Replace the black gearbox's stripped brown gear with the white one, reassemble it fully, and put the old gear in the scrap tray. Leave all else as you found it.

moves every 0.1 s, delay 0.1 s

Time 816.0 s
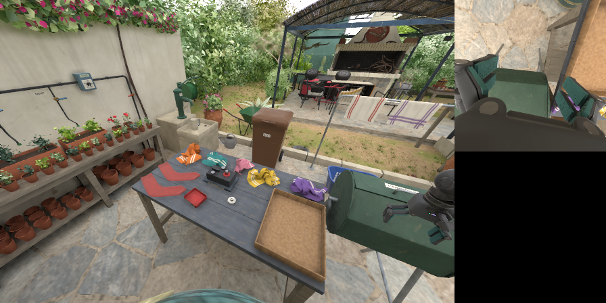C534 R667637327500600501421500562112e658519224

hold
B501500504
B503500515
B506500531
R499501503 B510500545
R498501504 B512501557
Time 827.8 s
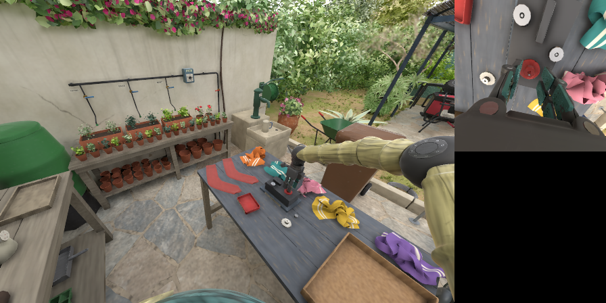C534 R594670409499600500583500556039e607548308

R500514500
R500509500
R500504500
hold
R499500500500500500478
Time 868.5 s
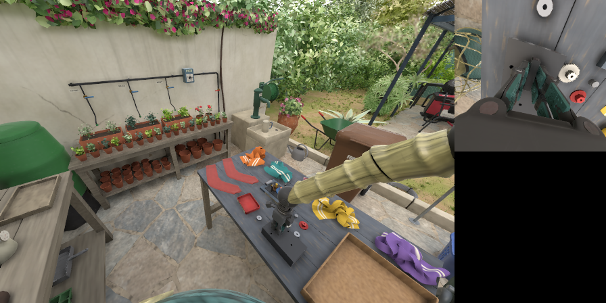C534 R563683353500600500583500556031e608528300

R500499500
R500493500
R501486501
R503479504500497500500
R506475510500491500505
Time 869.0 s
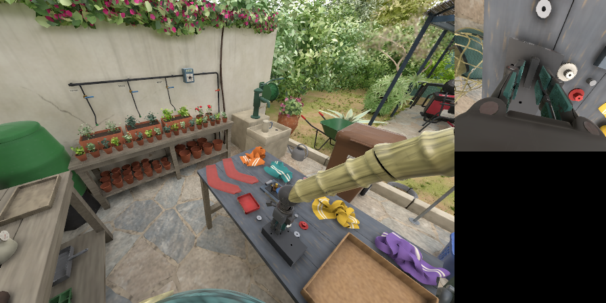C534 R563677354500600500582500558031e610525297

R513479524500480500500
R520485537500470500500e526521493
R525491545500464500500e525530497
R526494548500462500500e521535501
R526495548500461500500
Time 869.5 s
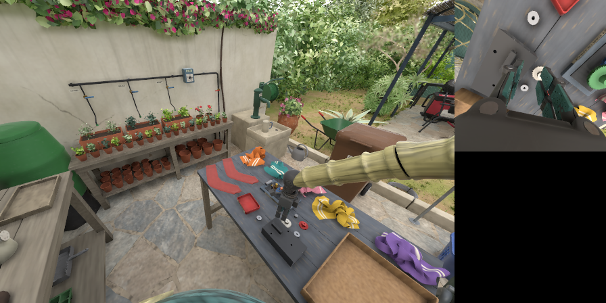C534 R574669373500600500540500592036e622536294

R526494549500460500500e516541503
R526494548501461500500
R526495548501461500500e509546506
R524496546501463500500e506551508
R522500540501467500500e498542511
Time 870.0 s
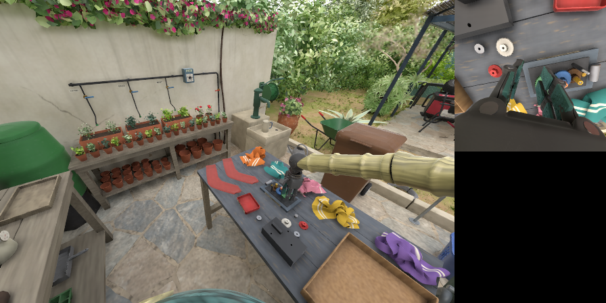C534 R587666396499600499476501597036e628560297

R517503531501475499500
R510503521501483499500
R503502512501490499500
R501502505
hold
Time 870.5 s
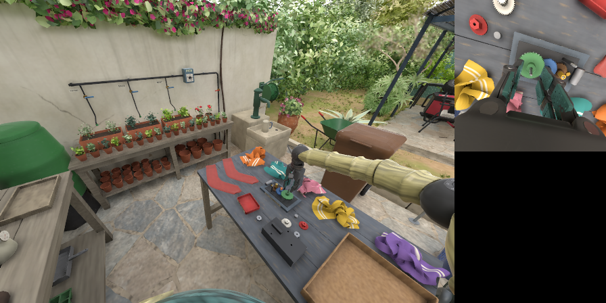C534 R594668408500600499444501583036e625569301

hold
R498499500
hold
R500499500
R499499500
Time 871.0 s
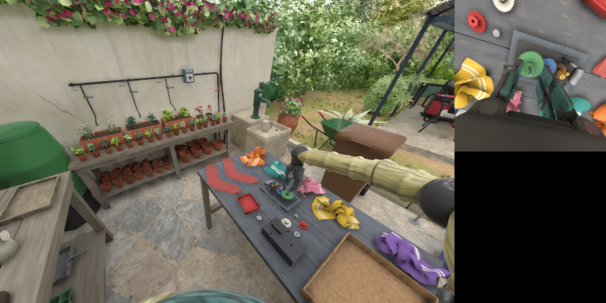C534 R593668409500600500444500583036e625569301

hold
hold
hold
R500507500
R501515500
